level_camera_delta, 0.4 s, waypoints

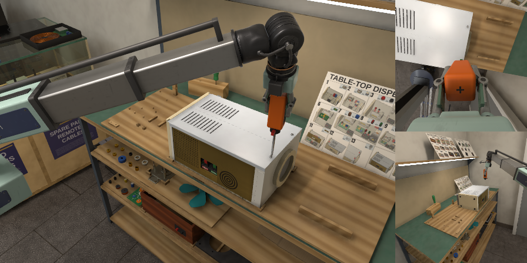R 203 466 718, 12 96 23, 89 0 -45, 41. Base. Camera 829, -1 60 80, 100 2 0

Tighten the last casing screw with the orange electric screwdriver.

R500503500500500500490 B500500500
